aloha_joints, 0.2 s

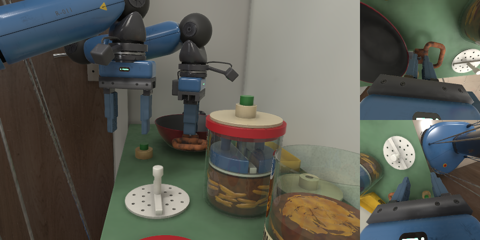R joints -19 -22 133 0 -111 -51, 278 -147 122, 0 0 -100, -94 34 0, 54. L joints -38 15 88 0 -103 -170, 432 -58 88, 0 0 -100, -47 -88 0, 16. Torso joints 723. Base. Camera 239 -651 252, 26 94 -23, 96 -26 3
[-0.660, 0.259, 1.540, 0.003, -1.803, -2.966, 0.17, -0.331, -0.379, 2.317, 0.001, -1.940, -0.892, 0.57, 0.723, 0.000, 0.000, 0.000]

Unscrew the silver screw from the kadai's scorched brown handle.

[-0.658, 0.255, 1.523, 0.003, -1.782, -2.967, 0.00, -0.331, -0.379, 2.317, 0.001, -1.940, -0.892, 0.57, 0.723, 0.000, 0.000, 0.000]
